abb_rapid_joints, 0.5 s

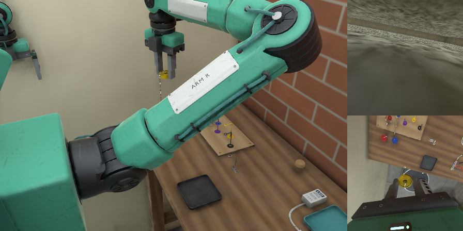R joints 25 130 -8 120 132 -90 82, 339 -461 333, -1 0 -100, -91 -42 0, 38. L joints 100 7 -72 79 -84 111 -106, 576 -47 293, 0 0 -100, 0 -100 0, 110. Torso joints 570. Camera -412 -194 709, 78 -30 -55, -38 -93 -3
T_ROB_R: MoveAbsJ [25.0,130.2,-8.0,119.6,132.0,-89.6,82.4], vmax, fine, tool0;
T_ROB_R: g_MoveTo 38.3;
T_ROB_L: MoveAbsJ [100.1,7.0,-71.8,78.6,-83.5,110.9,-105.6], vmax, fine, tool0;
T_ROB_L: g_MoveTo 110.0;
Set_torso [569.8];

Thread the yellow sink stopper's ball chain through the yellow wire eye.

T_ROB_R: MoveAbsJ [26.5,125.1,-10.0,106.7,126.4,-98.9,55.7], vmax, fine, tool0;
T_ROB_R: g_MoveTo 32.4;
T_ROB_L: MoveAbsJ [100.0,7.0,-71.9,78.7,-83.6,110.8,-105.6], vmax, fine, tool0;
Set_torso [571.0];
